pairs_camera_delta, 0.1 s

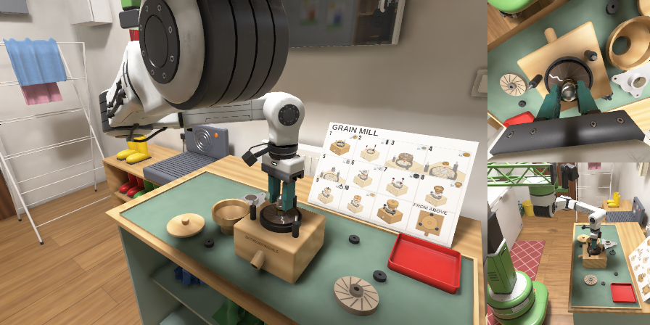R 93 95 675, 3 92 39, -61 -29 74, 34. Camera 516, -3 -92 -38

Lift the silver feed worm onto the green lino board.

position x=+0 y=+0 z=+0 rotation rx=+0.7 ry=+26.3 rz=+11.0
